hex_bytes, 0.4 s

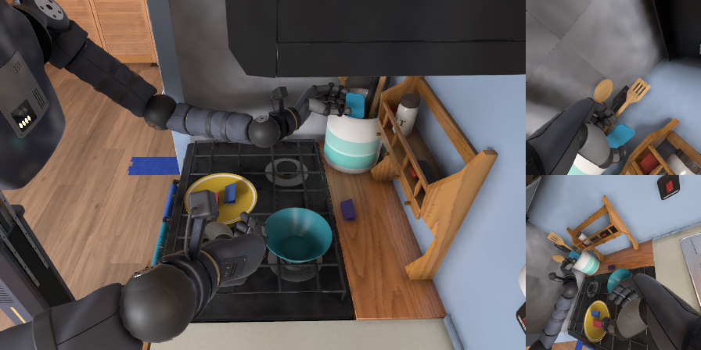R -52 432 388, -25 33 91, 91 40 10, 32, tips 15 23 125, 21 70 125, 4 70 125, -12 71 122, -28 73 109. L 200 478 811, 100 7 -1, -3 20 -98, 46, tips 15 -17 124, 21 -77 125, 4 -77 125, -12 -78 122, -27 -80 109. Camera 711, 0 66 75, 100 0 0

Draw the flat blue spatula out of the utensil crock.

800800800800800800AA38008008008008008008008008008008008008008008007FB801904800800800857800800800800800800800800800800800800800800800
